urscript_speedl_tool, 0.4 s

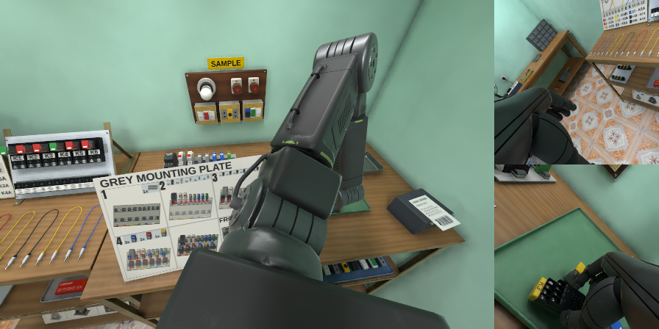R 220 562 405, 0 100 0, -17 0 99, 13, tips 11 21 104, 16 57 105, 6 37 58, -8 34 52, -18 34 47. L -507 243 -214, 0 100 0, 97 0 -26, 81, tips 13 10 103, 18 -89 104, 3 -90 105, -11 -90 102, -24 -88 86. Base. Head -75 43. Camera 1404, 0 68 73, 100 0 0

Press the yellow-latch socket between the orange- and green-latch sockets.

speedl(in_tool([-0.001, -0.001, -0.123, 0.00, 0.00, 0.00]), a=5) # right
rq_move(253) # right
set_thumb([0.003, 0.003, 0.000]) # right
set_index([0.000, 0.000, 0.000]) # right
set_middle([0.000, 0.000, -0.008]) # right
set_ring([0.000, 0.000, -0.003]) # right
set_little([-0.001, -0.001, -0.005]) # right
speedl(in_tool([0.000, 0.000, 0.000, 0.00, 0.00, 0.00]), a=5) # left
rq_move(0) # left
set_thumb([0.000, 0.000, 0.000]) # left
set_index([0.000, 0.000, 0.000]) # left
set_middle([0.000, 0.000, 0.000]) # left
set_ring([0.000, 0.000, 0.000]) # left
set_little([0.000, 0.000, 0.000]) # left
set_base([0.000, 0.000, 0.000])
set_head([0.00, 0.00])
